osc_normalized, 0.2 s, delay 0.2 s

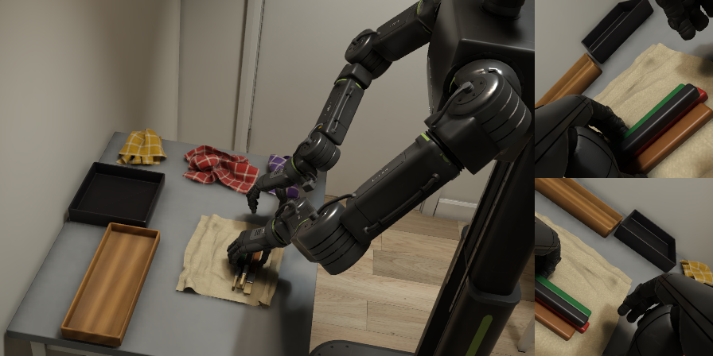R 398 -75 65, 1 13 -99, 100 -5 0, 44, tips 13 12 104, 18 68 105, 3 69 105, -11 69 102, -23 70 92. L 414 44 15, 2 -2 -100, -100 8 -3, 41, tips 13 -14 105, 18 -68 105, 4 -67 105, -11 -67 102, -23 -64 92. Base. Camera 336 1093 1111, 5 -78 -63, -98 -15 11

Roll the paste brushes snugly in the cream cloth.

[-0.013, -0.018, 0.003, 0.000, 0.000, 0.000, 0.00, 0.000, -0.016, 0.000, 0.000, 0.000, 0.006, 0.000, -0.010, 0.001, 0.000, 0.000, 0.000, 0.000, 0.000, 0.000, -0.013, 0.000, -0.001, 0.000, 0.001, 0.006, 0.36, 0.000, 0.000, 0.000, 0.000, 0.000, 0.000, 0.000, 0.000, 0.000, 0.000, 0.000, 0.000, 0.000, 0.000, 0.000, 0.000, 0.000, 0.000]
